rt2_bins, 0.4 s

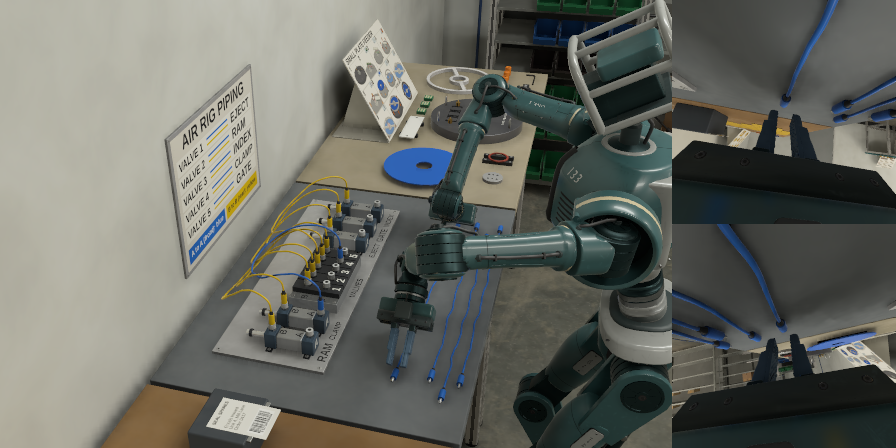R 389 -281 37, -3 -76 -64, 100 -5 1, 19. L 415 299 39, 2 76 -65, -100 3 1, 19. Base. Camera 146 1530 1129, 26 -81 -52, -96 -29 -2

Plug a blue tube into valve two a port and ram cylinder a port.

0 129 127 114 126 129 128 212 130 128 113 128 128 130 212 128 128 128
